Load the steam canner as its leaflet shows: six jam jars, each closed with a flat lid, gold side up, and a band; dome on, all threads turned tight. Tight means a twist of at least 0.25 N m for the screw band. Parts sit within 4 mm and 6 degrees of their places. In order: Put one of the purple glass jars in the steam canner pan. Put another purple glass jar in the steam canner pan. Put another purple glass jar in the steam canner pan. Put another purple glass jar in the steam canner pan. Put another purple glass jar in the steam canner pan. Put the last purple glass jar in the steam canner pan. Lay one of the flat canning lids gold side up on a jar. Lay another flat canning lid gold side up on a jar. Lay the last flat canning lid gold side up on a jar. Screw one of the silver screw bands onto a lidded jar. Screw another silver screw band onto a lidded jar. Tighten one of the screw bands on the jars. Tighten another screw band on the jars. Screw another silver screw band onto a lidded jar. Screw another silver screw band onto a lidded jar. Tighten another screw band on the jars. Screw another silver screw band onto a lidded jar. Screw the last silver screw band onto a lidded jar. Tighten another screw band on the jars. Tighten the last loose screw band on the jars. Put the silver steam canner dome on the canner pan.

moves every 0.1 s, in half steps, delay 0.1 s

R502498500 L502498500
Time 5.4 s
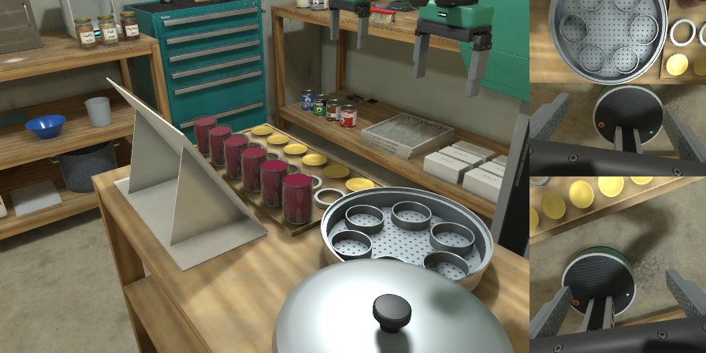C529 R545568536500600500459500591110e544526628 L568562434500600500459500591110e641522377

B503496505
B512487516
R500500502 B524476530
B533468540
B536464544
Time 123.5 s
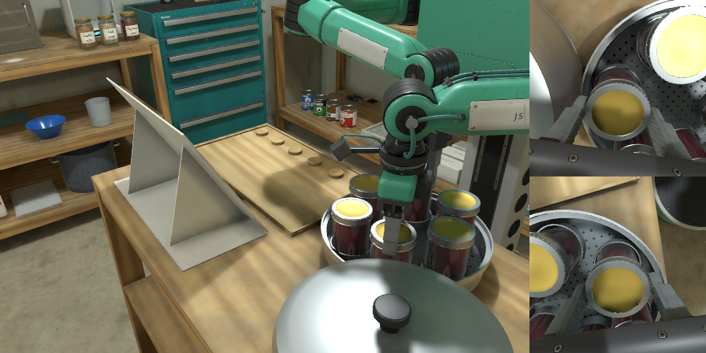C529 R564612437500600500587500549070e518543517 L541611395499600501539500592071e633550381

R501508504500618500500 L503510504498618498500
R499508504500618500500 L502510502500618498500
R499508504500618500500 L502510502500618498500
R499508504500618500500 L502510502500620498500e494502501
R500508502500620500500e500500500 L502510502498620498500e496500501
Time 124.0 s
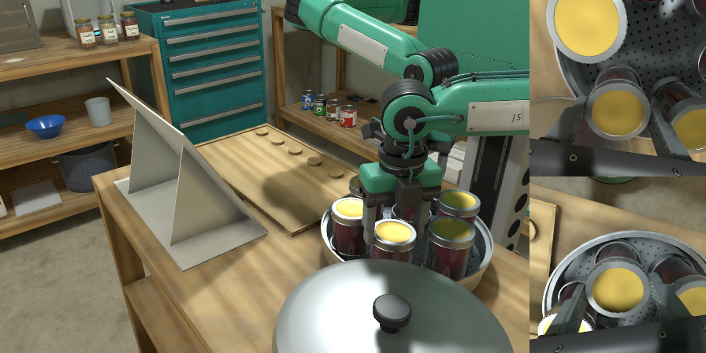C529 R564613437501600500580499440070e519539517 L540612395500600501600500502071e633551381

R500508502502620500500e505490495 L502510502498620500500e496502503
R501508504500618500500e505488495 L504510501500618500500e498506502
R501508504500618500500 L504510501500618498500e496504501
R501508504500616500500 L502510502500616498500e496506501
R500506502500596500500 L502510502500596500500e498506500
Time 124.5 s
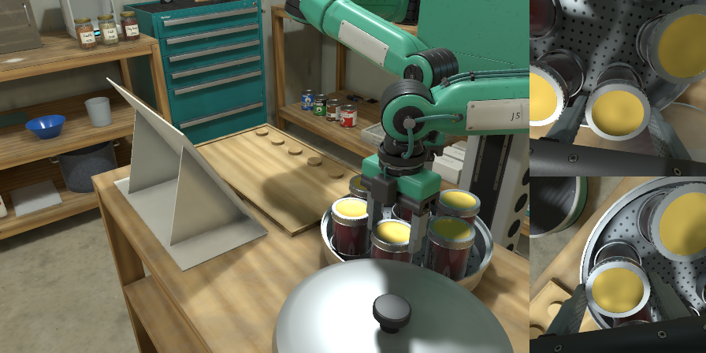C529 R564613437500600499486499401070e520536517 L540612396500600500550500414071e633550381

R500506502500570500500 L502508502500570500500
R500506502500540500500 L502508502500538498500
hold
L502508500500504500500
hold
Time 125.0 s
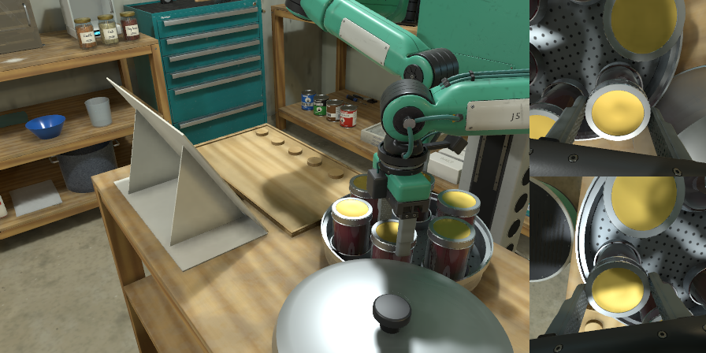C529 R564613437500600499446500416070e520534517 L540612396500600500511500401071e633550381

hold
R501502504500500500514 L502504502500500498513
R501500504 L501500504
R501498504 L501498504
R501494504500496500500 L501494504498496500500
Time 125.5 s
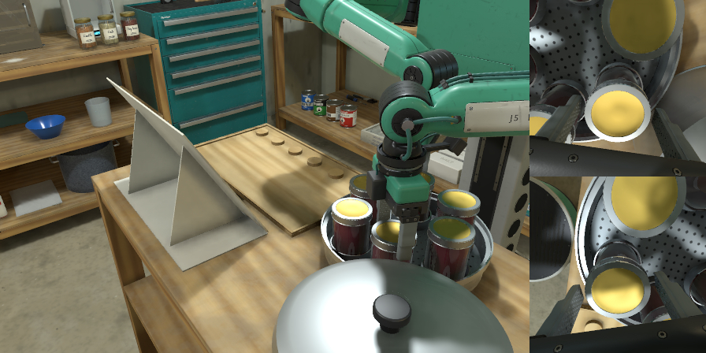C529 R563614437500600500447500415084e520534517 L540612396501600500510500400084e632550381

R501492504500472500500 L503492504498472502500
R500494502500442500500 L503494504500442502500
R500494502500412500500 L500492502500412500500e496498501
R501492504500392500500 L500492502500392500500e492496501
R501488504500382500500 L501490504498382500500e494496501
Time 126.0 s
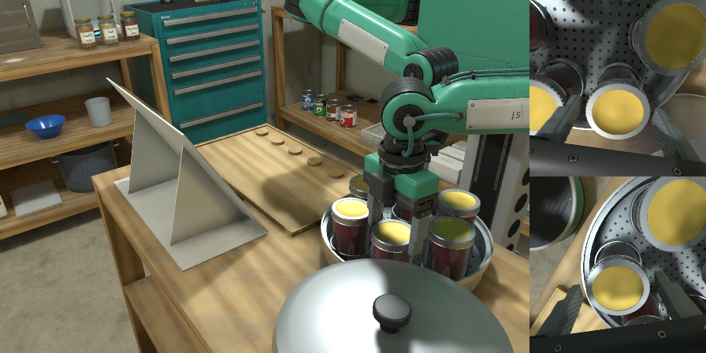C529 R563612437500600500491500400084e520535517 L540611396500600500554500416084e633550381

R503490504500380500500 L503490504500380500500e494500501
R500490502500382500500 L500488502500380500500e496498501
R500490502500380500500e498508502 L500490502500380500500e496496503
R500490502500380500500e498516500 L501490504498380500500e496496501
R501490504500380500500e496516503 L501490504498382500500e496498503
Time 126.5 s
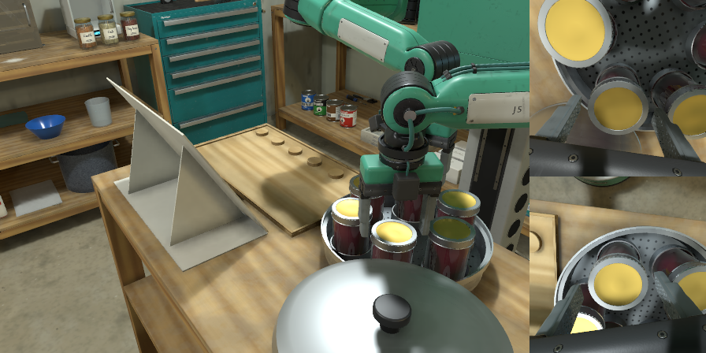C529 R563610437500600500577500436084e519537518 L541609396500600501600500498084e633548381

R501492504500382498500 L500490502500380500500e498500500
R501496504500380498500 L502496502500380500500e496500503
R500498502500380500500 L500496502500380500500
R500502502500384500500 L501500504498384500500
R500496502500406500500 L500496502500404500500e496502501
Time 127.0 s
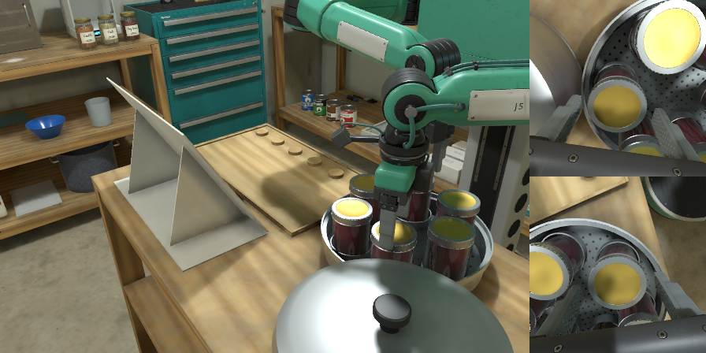C529 R563609438500600501588500547084e518540518 L541608396500600501540500592084e633548381

R501498504500430500500 L502498502500430500500
R501498504500462500500 L502498502500462500500
R500502502500486498500
L501498504500498500500
hold
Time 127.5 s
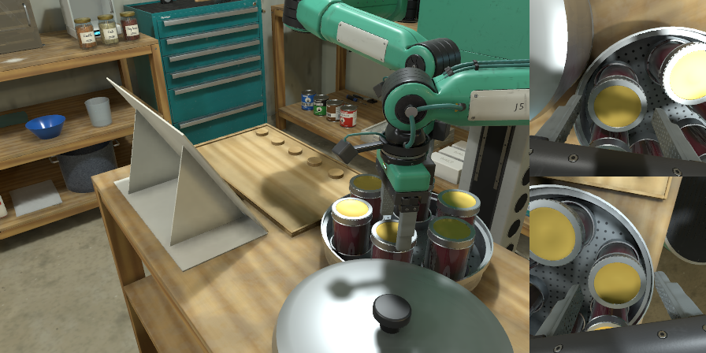C529 R563609437500600501560499580084e518540518 L541608396500600501498499600084e633548381

hold
hold
L500498502
R501498504500500500469 L500498502500500500469
hold
hold
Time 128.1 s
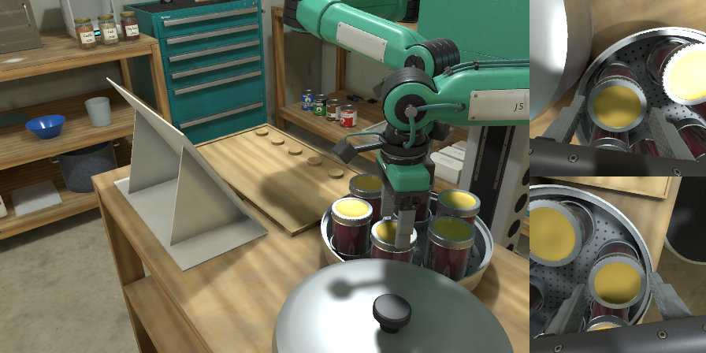C529 R563609438500600501561499580072e518541518 L541608396500600501498499600075e633548381

hold
R502508502 L500506502
R502520502 L500518502
R502528502 L500526502
R500538502500500500500 L500538502
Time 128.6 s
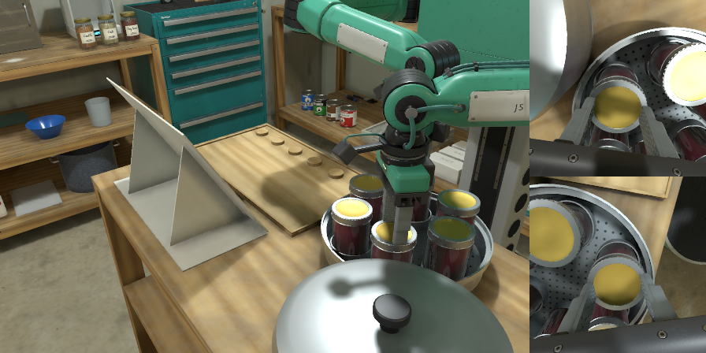C529 R564610438500600500561500579053e518541518 L541608396499600500498500600053e633548381

R500544502502512500500 L502546502500514498500
R500546500502536500500 L502550500500538498500
R500546498502564500500 L502552500501564496500
R500546498502584500500 L502552498501584496500
R500546498502596500500 L502552498499598496500
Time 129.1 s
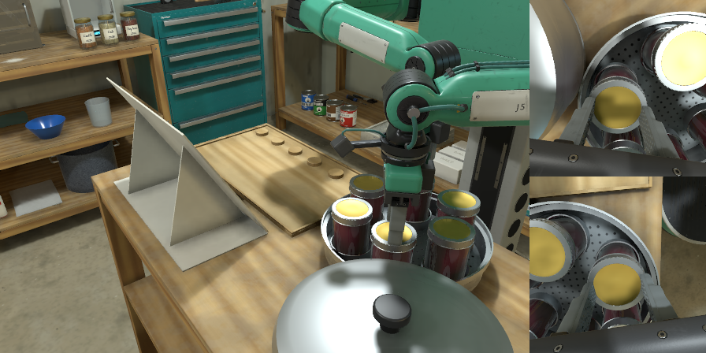C529 R564610438500600500582500557053e518542517 L541608396499600500529500596053e633550381

R500546498500600500500 L503552496500602498500
R500544498500602500500 L503552496500602498500
R500544498502600500500 L503552494500600498500
R500544498502600500500 L501552494500602498500
R498546498502600500500 L501550494500602498500
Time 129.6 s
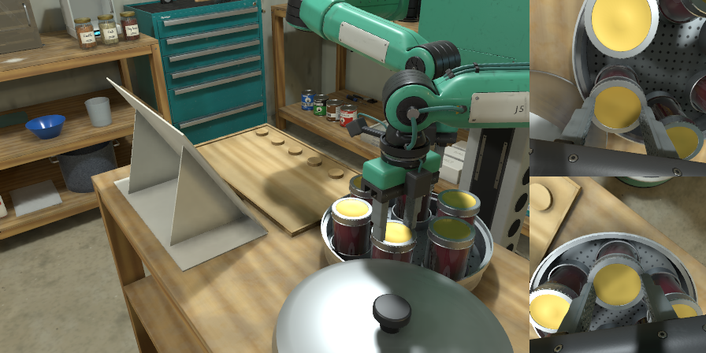C529 R564610437500600499596500472053e519541517 L541609396499600500593500537053e633551381

R498544498502600498500 L501552494500600498500
R498546498502602498500 L501552494500600498500
R498546498502602498500 L501552494500600498500
R498546500502600498500 L501552494500602498500
R500546500502600498500 L501552494500602498500
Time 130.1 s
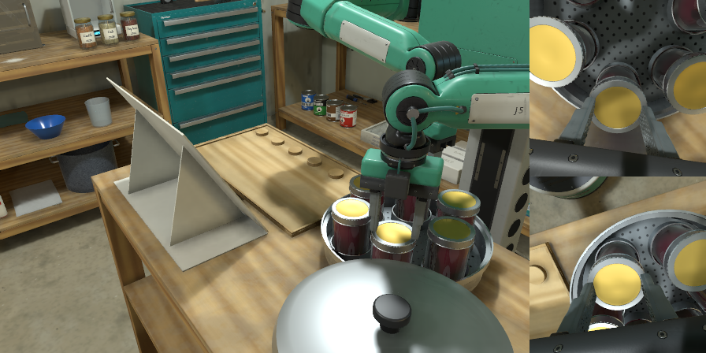C529 R564610437500600499538499408053e519540517 L541609396499600500587501451053e632552382

R500544500502600498500 L501552494499600496500
R500546500502600498500 L501552494499598496500
R498546500500584498500 L503552496501584496500
R498546500500560500500 L506554497499560496500
R498546500500538500500 L504554497499538496500
